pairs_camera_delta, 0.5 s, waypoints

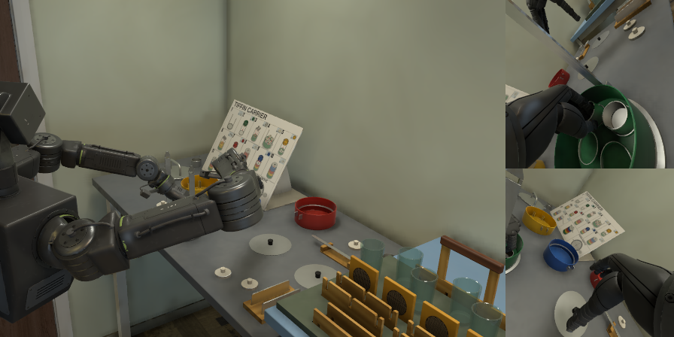R -26 86 1531, 5 83 55, 35 -53 77, 81, tips 13 -10 103, 18 89 104, 3 90 105, -11 90 102, -24 88 86. L -200 159 1669, 10 90 42, -99 3 16, 0, tips 12 -33 103, 19 -44 105, 5 -45 104, -8 -36 47, -19 -35 43. Base. Camera 820, 2 -93 -38

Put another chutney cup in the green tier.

R: position x=+0 y=+0 z=+0 | L: position x=+0 y=+6 z=+1 rotation rx=+2.4 ry=+1.3 rz=-3.1 thumb thumb_x=+1 thumb_y=-14 thumb_z=-6 index index_x=-1 index_y=+7 index_z=-2 middle middle_x=-1 middle_y=+7 middle_z=-3 ring ring_x=+0 ring_y=+1 ring_z=+0 little little_x=+0 little_y=+0 little_z=+0 | base forward=+0 left=+0 turn_left=+0.0
